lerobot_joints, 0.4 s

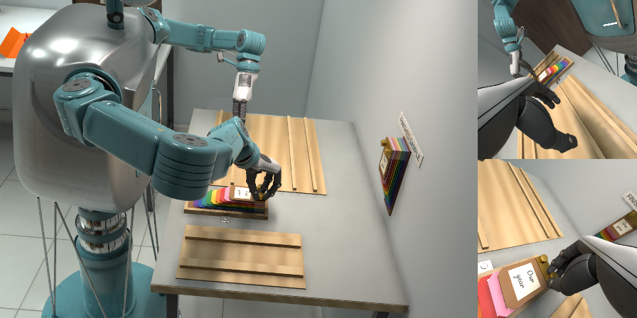R joints 109 46 -116 129 47 -53 72, 448 -123 61, -1 -1 -100, 88 48 -1, 5, tips 13 36 124, 24 55 125, 6 57 125. L joints 55 56 -44 126 94 -76 -31, 376 165 99, 0 0 -100, 0 100 0, 65, tips 15 -7 124, 21 -87 125, 4 -87 125. Torso joints 271. Base. Camera 389 -1080 808, 0 83 -56, 100 5 7
{"right_j1.pos": 108.9, "right_j2.pos": 46.0, "right_j3.pos": -116.5, "right_j4.pos": 129.0, "right_j5.pos": 46.5, "right_j6.pos": -53.5, "right_j7.pos": 71.6, "right_grip.pos": 5, "right_thumb_x.pos": 13.4, "right_thumb_y.pos": 35.8, "right_thumb_z.pos": 124.4, "right_index_x.pos": 24.5, "right_index_y.pos": 54.8, "right_index_z.pos": 125.2, "right_middle_x.pos": 5.8, "right_middle_y.pos": 57.2, "right_middle_z.pos": 125.3, "left_j1.pos": 55.3, "left_j2.pos": 56.3, "left_j3.pos": -44.5, "left_j4.pos": 125.7, "left_j5.pos": 94.1, "left_j6.pos": -76.4, "left_j7.pos": -31.5, "left_grip.pos": 68, "left_thumb_x.pos": 14.8, "left_thumb_y.pos": -6.6, "left_thumb_z.pos": 124.4, "left_index_x.pos": 21.0, "left_index_y.pos": -86.5, "left_index_z.pos": 125.1, "left_middle_x.pos": 4.0, "left_middle_y.pos": -86.8, "left_middle_z.pos": 125.2, "t1.pos": 271.3, "forward.pos": 0.0, "left.pos": 0.0, "turn_left.pos": 0.0}

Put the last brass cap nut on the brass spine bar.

{"right_j1.pos": 103.1, "right_j2.pos": 29.4, "right_j3.pos": -108.6, "right_j4.pos": 125.7, "right_j5.pos": 51.8, "right_j6.pos": -94.2, "right_j7.pos": 122.7, "right_grip.pos": 0, "right_thumb_x.pos": 18.2, "right_thumb_y.pos": 53.2, "right_thumb_z.pos": 118.5, "right_index_x.pos": 22.1, "right_index_y.pos": 46.4, "right_index_z.pos": 122.0, "right_middle_x.pos": 5.6, "right_middle_y.pos": 49.8, "right_middle_z.pos": 122.0, "left_j1.pos": 55.3, "left_j2.pos": 56.3, "left_j3.pos": -44.5, "left_j4.pos": 125.6, "left_j5.pos": 94.2, "left_j6.pos": -76.5, "left_j7.pos": -31.5, "left_grip.pos": 68, "left_thumb_x.pos": 14.9, "left_thumb_y.pos": -6.2, "left_thumb_z.pos": 124.5, "left_index_x.pos": 21.0, "left_index_y.pos": -86.6, "left_index_z.pos": 125.1, "left_middle_x.pos": 4.2, "left_middle_y.pos": -86.5, "left_middle_z.pos": 126.0, "t1.pos": 270.6, "forward.pos": -0.1, "left.pos": 0.0, "turn_left.pos": 0.0}
